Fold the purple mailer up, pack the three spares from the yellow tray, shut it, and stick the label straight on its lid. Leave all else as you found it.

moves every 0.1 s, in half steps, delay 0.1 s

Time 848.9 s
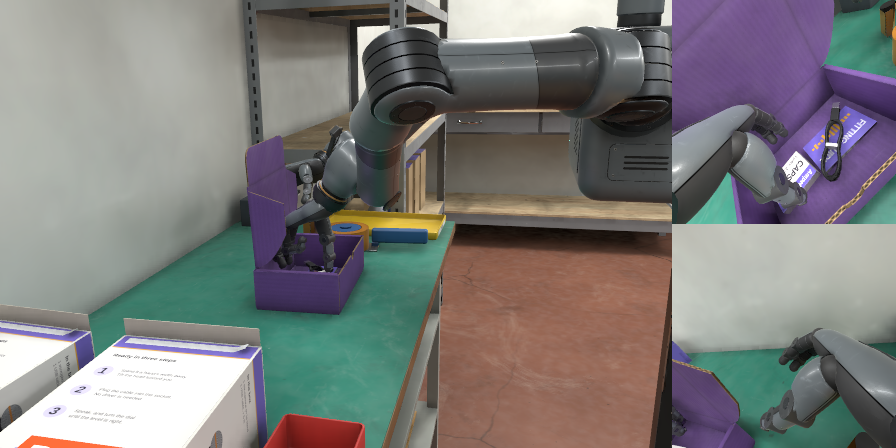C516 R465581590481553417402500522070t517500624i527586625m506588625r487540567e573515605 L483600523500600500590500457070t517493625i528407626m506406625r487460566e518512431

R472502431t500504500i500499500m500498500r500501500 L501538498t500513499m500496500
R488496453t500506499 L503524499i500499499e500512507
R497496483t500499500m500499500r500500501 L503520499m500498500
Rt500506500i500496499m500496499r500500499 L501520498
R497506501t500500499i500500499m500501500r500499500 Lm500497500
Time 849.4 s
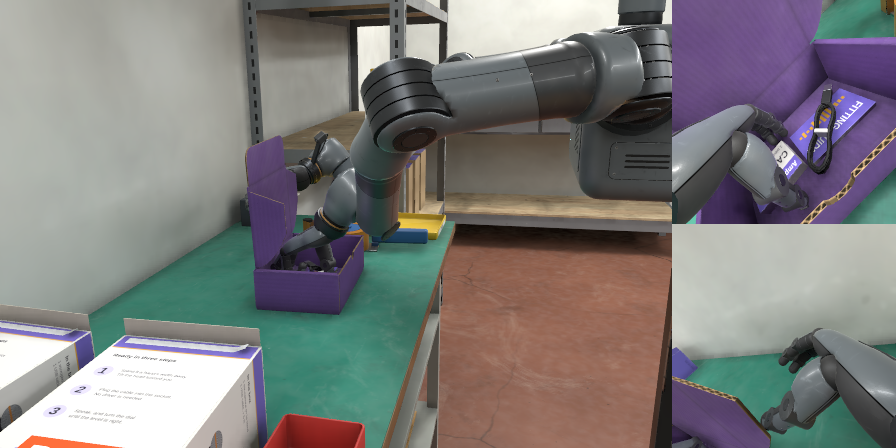C516 R458582577480550416403500522065t517504624i527585625m506585625r487541567e568518600 L482609523499600500591501458078t517500624i528406625m506407624r487459566e518519433

Rt500502499i500501500m500502500
R497502501t500503499r500500501 Lt500501499m500495501
hold
Lm500494501
R494502501 Lm500494502
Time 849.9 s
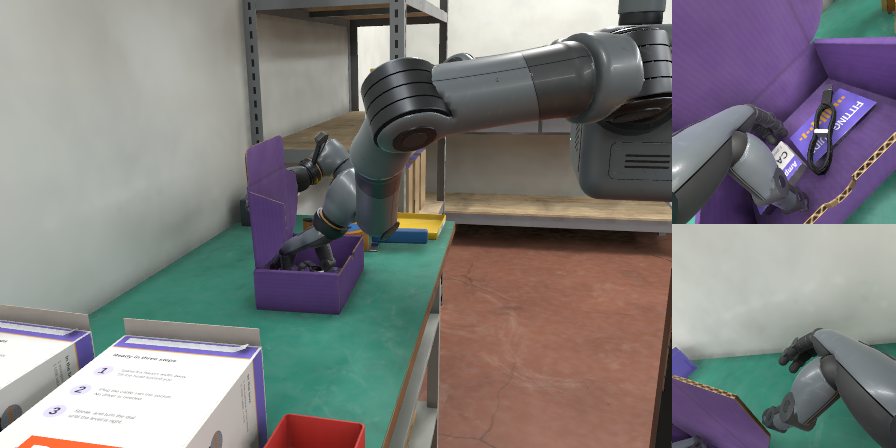C516 R458582577480550416403500523061t517507623i527585625m506585624r487540567e568518600 L482610523499600500591501458079t517502623i528405624m506407624r487459566e517519433

R493502503 Lm500493502
hold
Lm500492501
Lt500501501m500492501
Lm500491501
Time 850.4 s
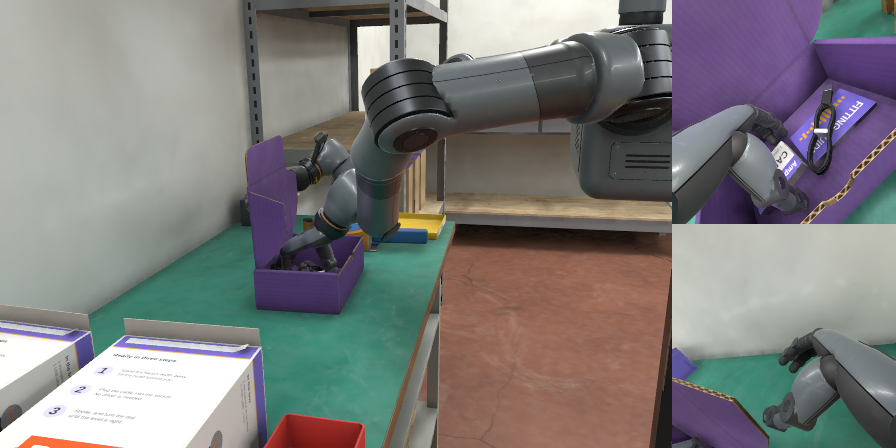C516 R458582578480550415403500523061t517508623i527585625m506585624r487540567e568518600 L482610523498600500591502458079t517501623i528405624m506407624r487459566e518519433

R508504498
R533504493 Lm500491501
R548500489 Lm500490501
R548500486
R538502479t500499501
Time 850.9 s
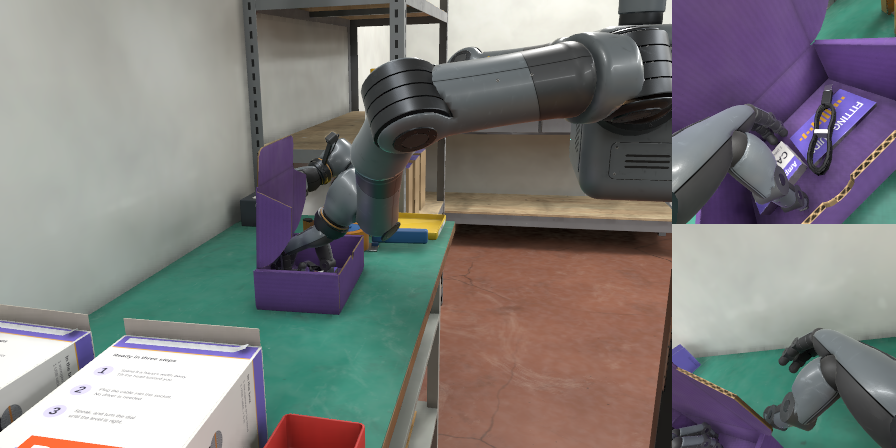C516 R466582576480550416403499523059t517510623i527585625m506585624r487540567e573515605 L482609524498600500591502458079t516501624i528405624m506406625r487459566e518519433

R530502472 Lt501502499m500490500
R523502462t501496501
R517502453
R504502447t503494500
R492502447t503494500
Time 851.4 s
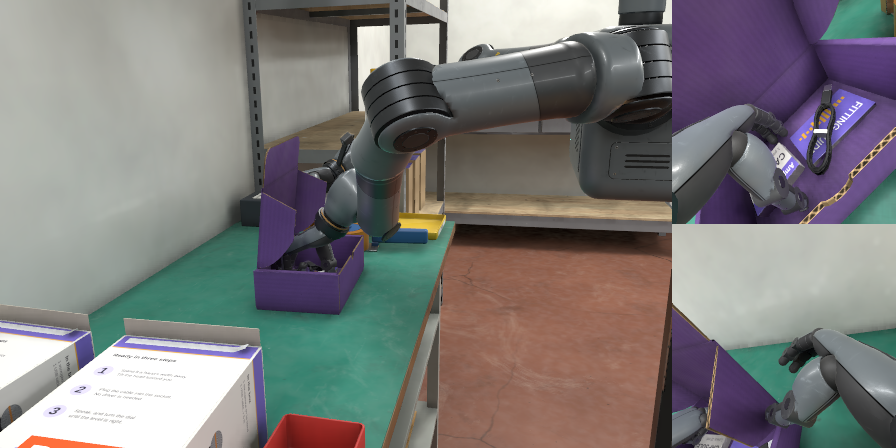C516 R473581567480550416403499523057t515511624i527585625m506585624r487540567e581513611 L482609524498600500591502458080t516501623i528405624m506405625r487459566e518519433

R482504452t503494499e485510490
R469504456
R459504463 Lt502502500m500492500
R453504476t502500500
R453506488t502502501 Lm500493500
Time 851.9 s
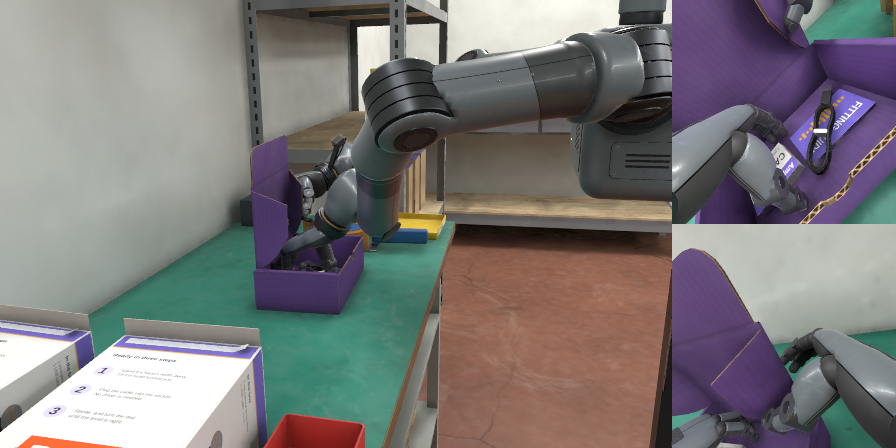C516 R467581556481550415402500522065t517504623i527585625m506585624r487540567e577516608 L482610524498600500590502457081t516501623i528405624m506403625r487459566e518519433

R456504497t501503501 Lm500494500
R462506503t500505501
R466504508t500506500 Lm500496500
R474504509t500507500
Rt500508500
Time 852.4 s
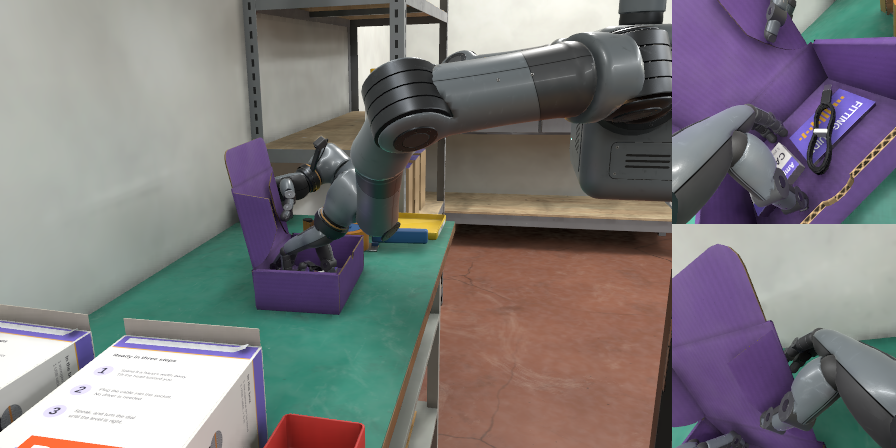C516 R458582556481550415402500522066t518503623i527585625m506585624r487540567e569516600 L482610524498600500590501457081t517501623i528405624m506402624r487459566e518519433

Rt499509500 Lt502502500m500497501
Rt499510500 Lm500498501
Rt499511500
R511504502t499503500i500495500m500495500 Lm500499501
R538502497t499501500
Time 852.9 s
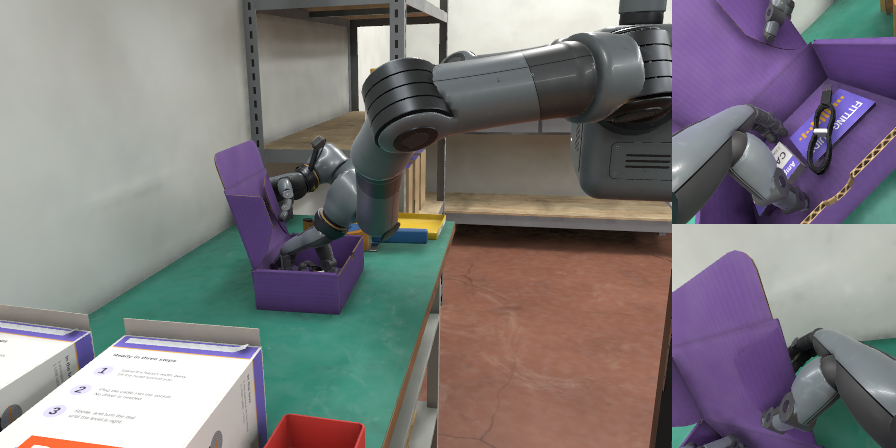C516 R458582556481550415402500522064t517505623i527585625m506585624r487540567e568517599 L482610524498600500590502457082t517502623i528405624m506402624r487459566e518519433

R560502507m500495500 Lm500500501
R567502530t500503500i500500499m500500499
R556502557t500508501i500499500m500499500r500500499 Lm500500501
R533502580t500510500i500497500m500498500r500500497 Lt501500500
R514484572508502503500t500510500i500496500m500496500 L502498497m500501501
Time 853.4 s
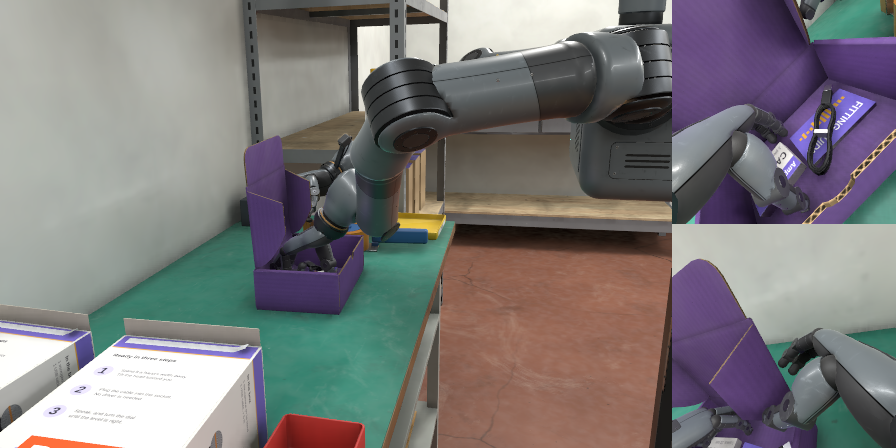C516 R473582566480550416403499523052t517511624i527580625m506580624r487540566e582514611 L482610524498600500590502457082t517503623i528405624m506403624r487459566e518519433

R504452537521504509500t500509499i500495499m500495499r500500497 L504462498
R504428508528506512500t500501500i500499500m500499500r500500502 L504430498t499499500
R507418497530506513500i500501500 L507422497e501446484
R509420497532506514500i500502501m500502501 L509432497m500501499e503452485
R504422501532508514500t500499500 L511438498e505458489
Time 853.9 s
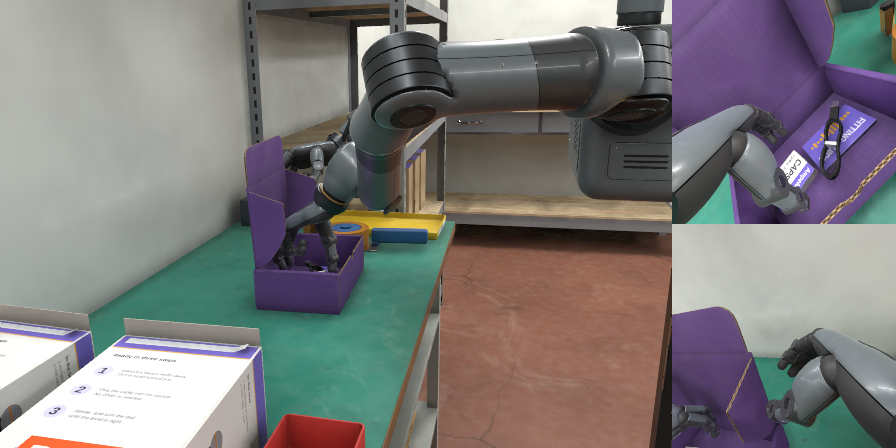C516 R474564571470566431405483526045t517516624i526578624m506577624r487540566e595512618 L483595523499600500591501457081t517502623i528405624m506404625r487459566e518509429

R503424507532508514500 L521446494
R503418502532508517500 L536460486
R502416497532508517500 L550472478503498499500
R503420495531508516500 L558482474507496497500
R500426486532506514500 L556488470513492494500
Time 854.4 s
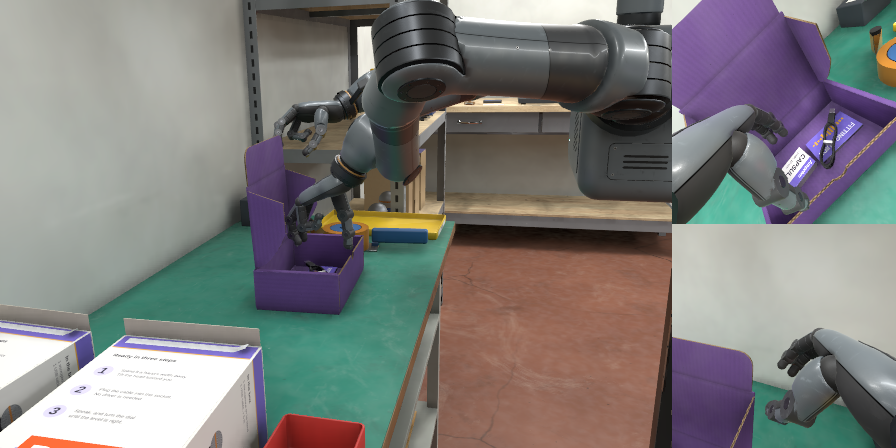C516 R474545573456577454410464526046t517516624i526578625m506578625r487540567e602515620 L492585520500600502591501458080t517502623i528405624m506405624r487459566e520503424

R493436467532506514500 L550492464521486490500e526502436
R486450445531506516500 L538494453528482487500e537504426
R480474429532508514500 L515498441529480488500e547506418
R478488421532508514500 L495502432529480488500
R478494418533508515500 L484502430529482488500
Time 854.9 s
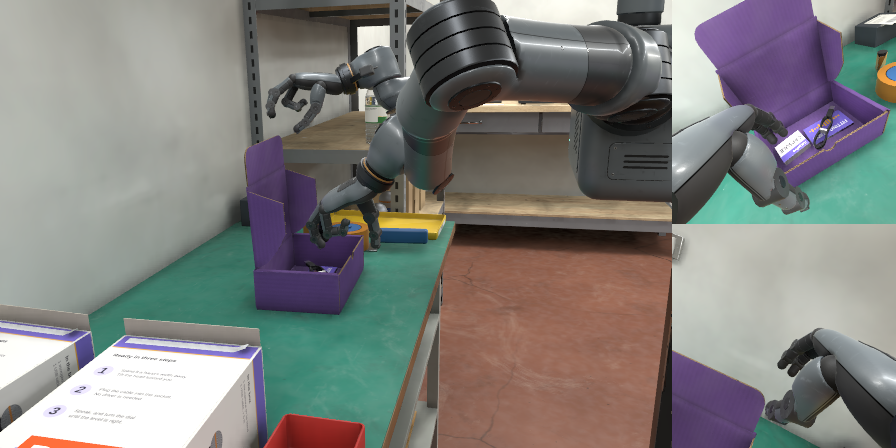C516 R471532561443580481418446518046t517516623i526578625m506578625r487540567e595515618 L502583508506597525596501473080t517502623i528405624m506405624r487459566e529504406

R478498421533508515500 L482502430529482488500
R480498422531506516500 L481502432529480488500
R484498434526506512500e444506461 L467506452526484491500
R492498466e469500477 L436512488
R497500493503500502500e495498497 L417518524
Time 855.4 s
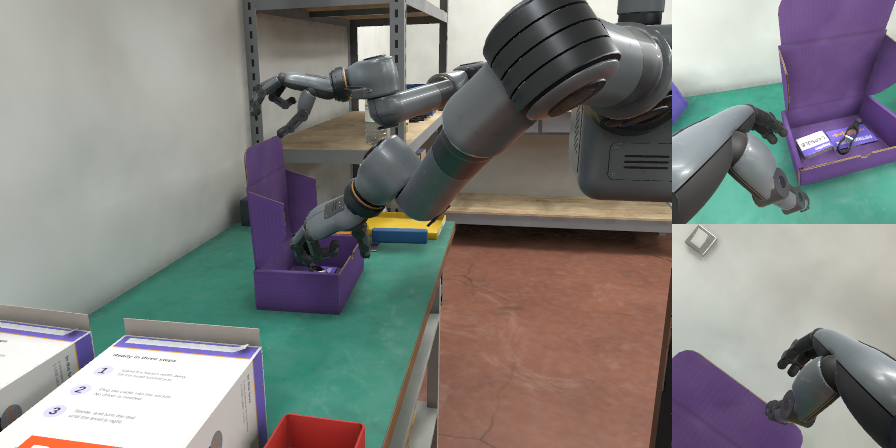C516 R466531542433574506426433507046t517516623i526578625m506578625r487540567e576521606 L492584493510586549599496488080t517502623i528405624m506405624r487459566e543505390

Re502502501 L422530544
L446536541
L474530521
L493524503
L501522498e495514504
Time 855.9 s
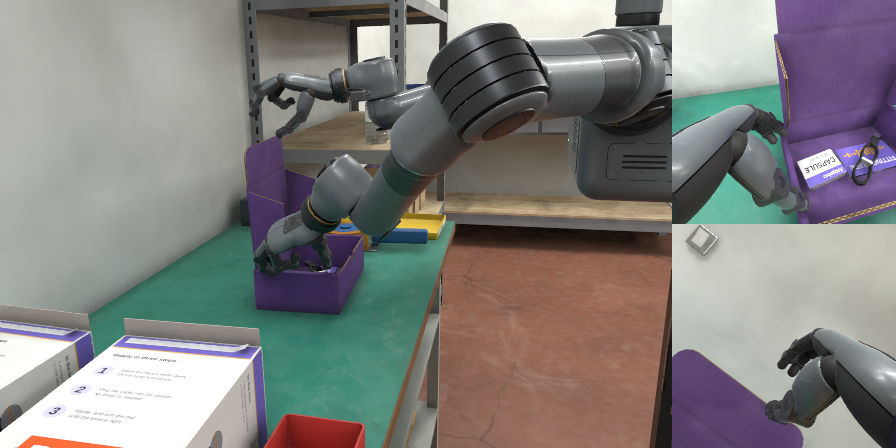C516 R466531543433574506426433507046t517516623i526578625m506578625r487540567e576521607 L480591501510587549599495487080t517502623i528405624m506405624r487459566e534511398

L502518501e495508504
L502516501
hold
Lt497498500
hold
Lt496497500
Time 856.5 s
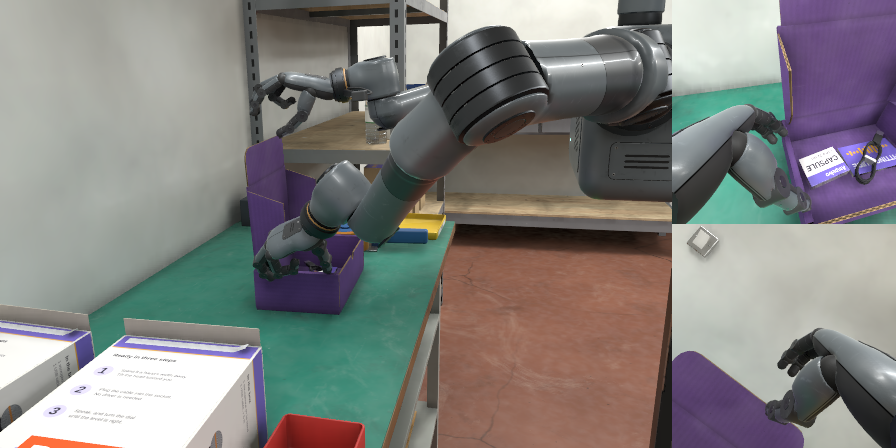C516 R466531542433574506426433506046t517516623i526578625m506578625r487540567e576521607 L480593500511586549599495487082t519503623i528405624m506405624r487459566e533512399

hold
Lt496497501
R499500502 Lt495496501i500500501
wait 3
R497522501t500502500i500497500m500498500 Lt499496501i500499500m500502500
R499540502t500505500i499495500m500495500 Lt500492501i500502500m500504500r500500498
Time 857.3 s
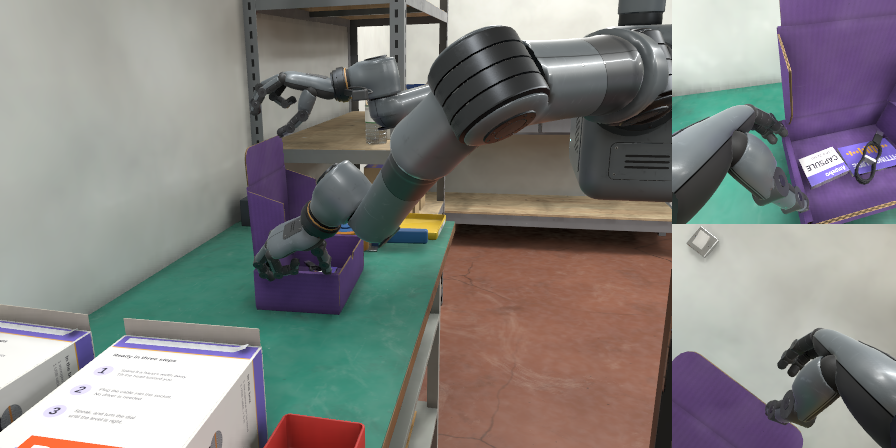C516 R466531543433574506427432506046t517516623i526578625m506578625r487540567e576521607 L480593500510586549599495487081t516502624i528405625m506405624r487459566e533512399

R499544502t500505500i499494500m500495500 Lt501488501i500504500m500506500r500500497
R499536502t500505500i499494500m500495500 Lt501484501i500506501m500506500
R499534502t500504500i499494500m500495500 Lt501485501r500500497
R497530501t500504500i499494500m500495500 L502514504t500489500i500505500m500499500r500500497
R499522502499500502500t500504500i499494500m500495500e501508498 Lt500493500i500503500m500497500
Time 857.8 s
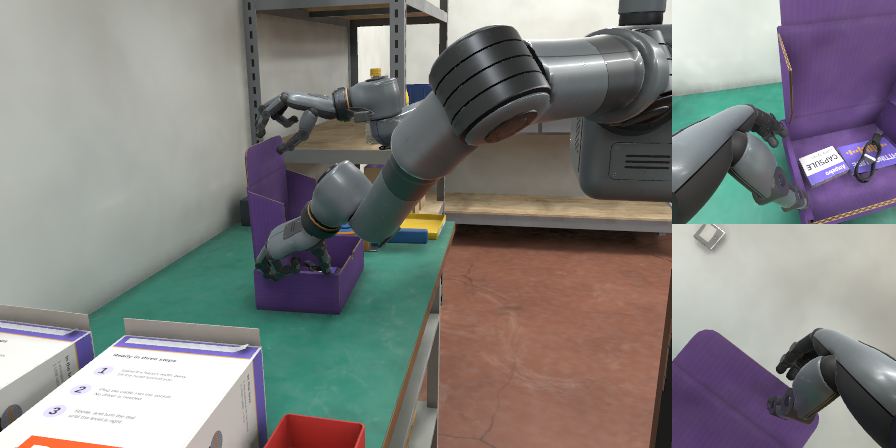C516 R467541542433574506426433506031t517522624i526569625m506571625r487540567e577526606 L480593500511586549599495487074t517500624i528406626m506412624r487459563e533512399

R502510501499500504500t500504500i499494500m500495500e503502502 Lt500496500i500501499m500496500r500500497
R502504501501500506500t500504500i499493500m500495500 Lt500498500m500497500r500499498
R502502501501500506500t500504500i499493500m500495500 Lt500499500i500499500m500497500r500499499
R502502501501500506500t500504500i499493500m500495500 Lr500500501
R503502499499500504500t500505500i499493499m500495500 Lt500500501i500498500r500500503
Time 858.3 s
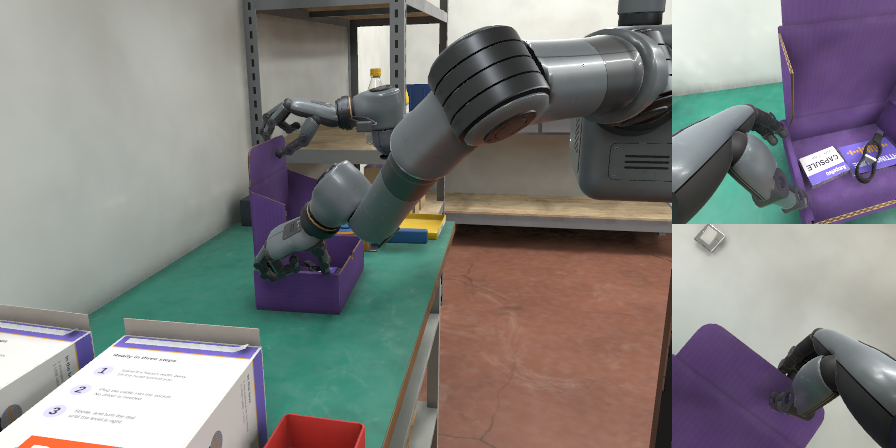C516 R467543542430571506430429506017t517528624i525560625m506563625r487540567e578528607 L480593500511586549599495487076t517500623i528408625m506407624r487459560e533512399

R503502499499500504500t500505500i499493499m500495500 Lm500499500
R506504502500500507500t499500500i500498499m500495500 Lr500500503
R521510497501500517500m500494500 Lt499502500i500499500m500499500r500501505
R538518494504500527500t500500499m500494499 Lt499502499i500499500m500499500
R543526493504500529500t501507499i500495499m500498499
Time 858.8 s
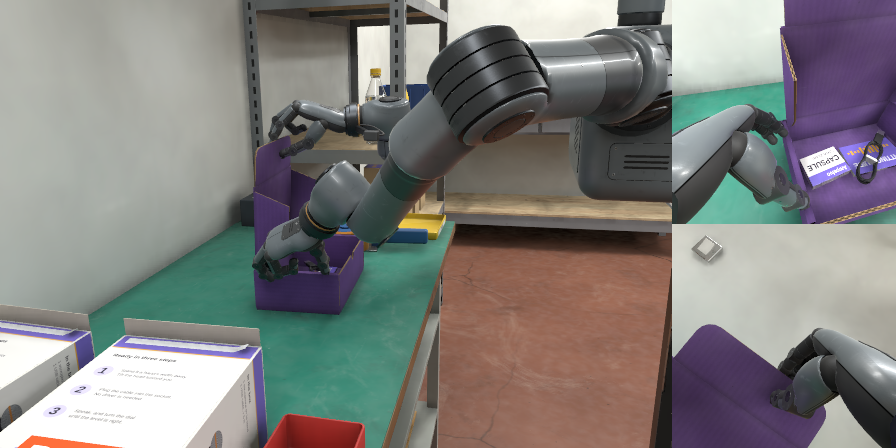C516 R471543541422563507437422506010t516529624i524557625m506555625r487540567e580532607 L479593500511586549599495487078t518500624i528406625m506406624r487460565e533512399

R535534494503500528500t502518495i499489496m500495496r500500498e520536499
R514540497501500527500t503527490i499482493m500491494r500500497e510532492
R494544501502500526500t503527489i498478491m500488493 Lt499503500
R482550505502500518500r500500497
R477552506502498511500t504520492m500487493r500500497
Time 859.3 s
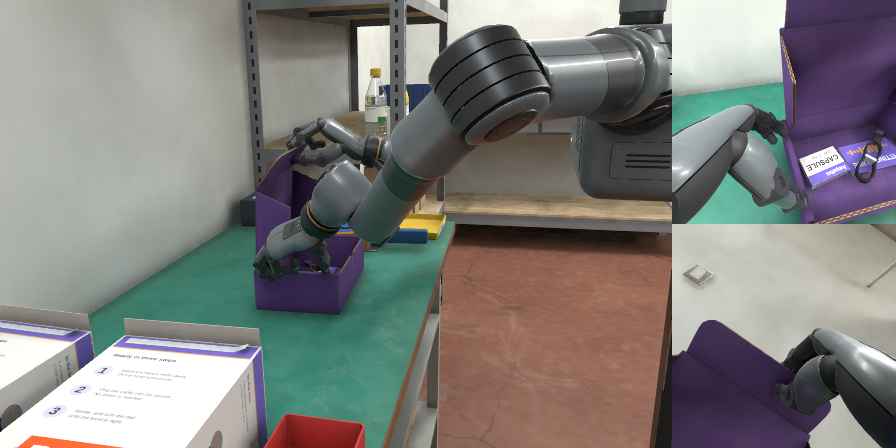C516 R476549540409540509460409504000t516540621i524554624m506553623r487540564e584541606 L480593500511587549599495487078t517500624i528405625m506405624r487460567e533512399

R474556507501498506500 Lt499504499
R470554509t504520491i499484493r500500497
R465552510499500497500 Lt499505499
R467550509t504523490i499487494r500500497
R504532501t504525488m500488494r500501497e502502501
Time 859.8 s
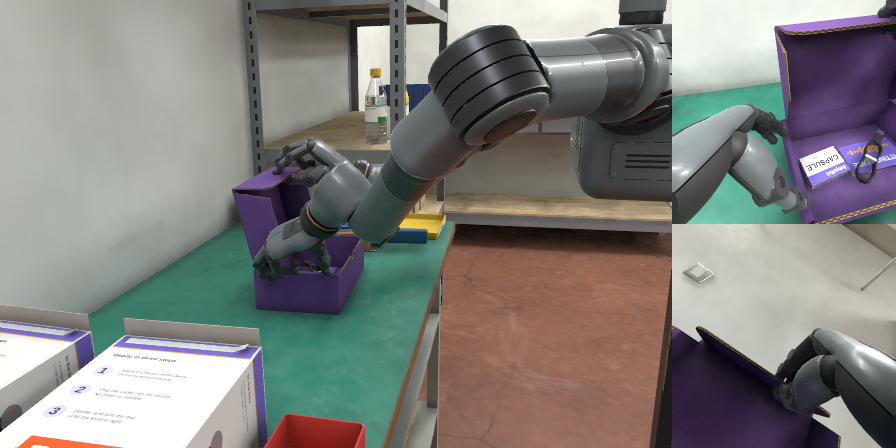C516 R469557542406534509466406503000t516538622i524553624m506554623r487541560e582546602 L480593500511587549599495487079t517501623i528405625m506405624r487460567e533512399

R545510489e521496519
R573500484499500487500e534498528 Lt499503500
R577500482498500484500t504523489r500501499e538500525
R548506489 Lt499502500
hold
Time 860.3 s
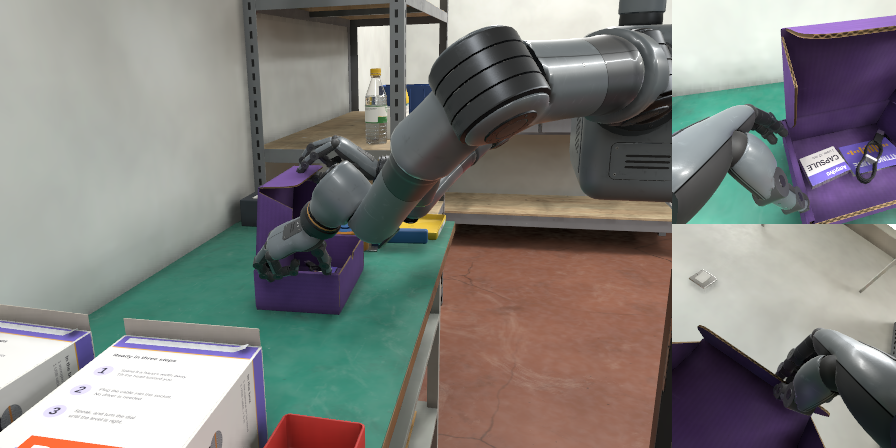C516 R484556539408539509462408504000t517539622i524554625m506554623r487542557e588545606 L480593500511587549599495487081t516502624i528405625m506405624r487460567e533512399

hold
Li500499500
R496510502t503517493i499488495m500490496
R500506507t501506498i500496499m500497499 Lt499501499
R504502515499500494500t500499500i500501500m500501500
R509494516498500484500t500499500i500501500m500502500
